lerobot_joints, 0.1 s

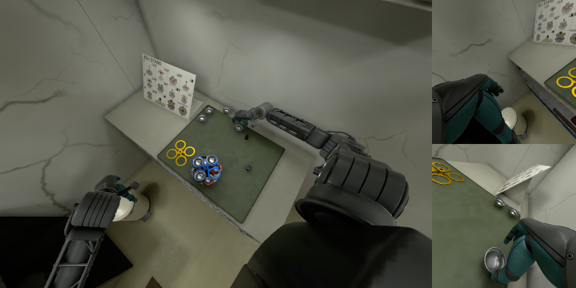R joints -21 50 10 88 64 -40 -18, 430 -549 905, 0 1 -100, 100 6 0, 42, tips 15 7 124, 15 86 126, 7 43 74, -10 40 66. L joints 49 37 -61 115 28 -87 63, 527 102 1107, 0 0 -100, -100 0 0, 96, tips 15 12 123, 21 -106 124, 4 -106 125, -13 -107 122. Torso joints 529. Base. Camera 201 -48 1673, 29 -35 -89, -76 -65 0
{"right_j1.pos": -20.7, "right_j2.pos": 50.3, "right_j3.pos": 10.2, "right_j4.pos": 88.2, "right_j5.pos": 64.0, "right_j6.pos": -40.4, "right_j7.pos": -18.0, "right_grip.pos": 44, "right_thumb_x.pos": 14.9, "right_thumb_y.pos": 7.3, "right_thumb_z.pos": 124.4, "right_index_x.pos": 15.1, "right_index_y.pos": 85.9, "right_index_z.pos": 125.5, "right_middle_x.pos": 6.7, "right_middle_y.pos": 43.2, "right_middle_z.pos": 73.8, "right_ring_x.pos": -9.8, "right_ring_y.pos": 40.0, "right_ring_z.pos": 66.1, "left_j1.pos": 48.8, "left_j2.pos": 36.8, "left_j3.pos": -61.0, "left_j4.pos": 114.9, "left_j5.pos": 27.6, "left_j6.pos": -87.4, "left_j7.pos": 62.6, "left_grip.pos": 100, "left_thumb_x.pos": 15.0, "left_thumb_y.pos": 12.0, "left_thumb_z.pos": 123.1, "left_index_x.pos": 21.1, "left_index_y.pos": -105.6, "left_index_z.pos": 124.2, "left_middle_x.pos": 4.0, "left_middle_y.pos": -106.2, "left_middle_z.pos": 125.3, "left_ring_x.pos": -12.6, "left_ring_y.pos": -106.9, "left_ring_z.pos": 121.5, "t1.pos": 529.3, "forward.pos": 0.0, "left.pos": 0.0, "turn_left.pos": 0.0}

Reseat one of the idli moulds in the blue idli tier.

{"right_j1.pos": -21.7, "right_j2.pos": 49.9, "right_j3.pos": 10.5, "right_j4.pos": 90.7, "right_j5.pos": 61.6, "right_j6.pos": -40.7, "right_j7.pos": -15.2, "right_grip.pos": 44, "right_thumb_x.pos": 14.9, "right_thumb_y.pos": 7.4, "right_thumb_z.pos": 124.4, "right_index_x.pos": 15.2, "right_index_y.pos": 85.6, "right_index_z.pos": 125.5, "right_middle_x.pos": 6.7, "right_middle_y.pos": 43.6, "right_middle_z.pos": 73.0, "right_ring_x.pos": -9.9, "right_ring_y.pos": 40.1, "right_ring_z.pos": 65.4, "left_j1.pos": 48.8, "left_j2.pos": 36.9, "left_j3.pos": -61.0, "left_j4.pos": 114.9, "left_j5.pos": 27.7, "left_j6.pos": -87.4, "left_j7.pos": 62.6, "left_grip.pos": 100, "left_thumb_x.pos": 15.0, "left_thumb_y.pos": 11.9, "left_thumb_z.pos": 123.1, "left_index_x.pos": 21.1, "left_index_y.pos": -105.6, "left_index_z.pos": 124.2, "left_middle_x.pos": 4.0, "left_middle_y.pos": -106.2, "left_middle_z.pos": 125.3, "left_ring_x.pos": -12.6, "left_ring_y.pos": -106.9, "left_ring_z.pos": 121.5, "t1.pos": 529.3, "forward.pos": -0.2, "left.pos": 0.0, "turn_left.pos": 0.0}
